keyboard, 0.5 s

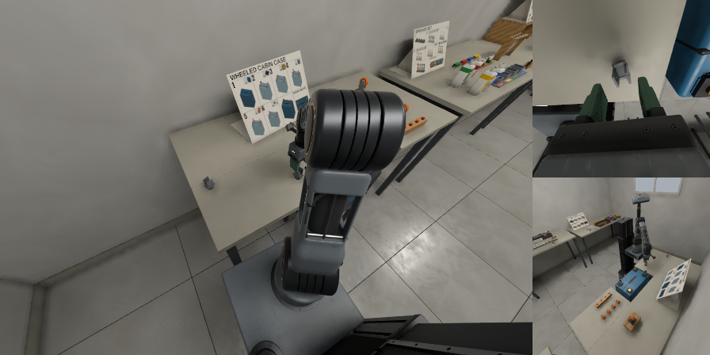R 128 523 477, 0 100 0, 80 0 60, 50. Base. Head -27 52. Camera 609, 0 79 62, 100 0 0

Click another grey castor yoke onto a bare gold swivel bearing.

> f23 w1 q10
